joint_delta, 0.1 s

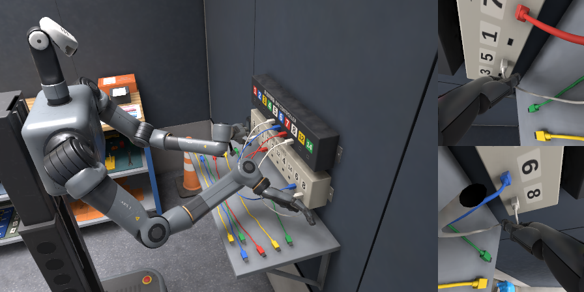R joints 28 17 -22 77 -30 -81 35, 664 -314 78, -3 -60 -80, 94 -28 18, 18, tips 71 87 86, 30 118 115, 6 125 122, -19 118 117. L joints 34 12 -33 72 -30 -90 43, 661 220 79, -4 62 -79, -94 -29 -18, 19, tips 72 -86 86, 30 -118 116, 6 -125 123, -19 -118 117. Torso joints 707. Base. Camera 275 -961 870, 21 81 -55, 96 -28 -4

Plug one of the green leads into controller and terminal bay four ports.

R508499498489495494502499t500500500i500500500m500500500r500500500 L507499500489500497498499t500500500i500500500m500499500r500500500 B500500500
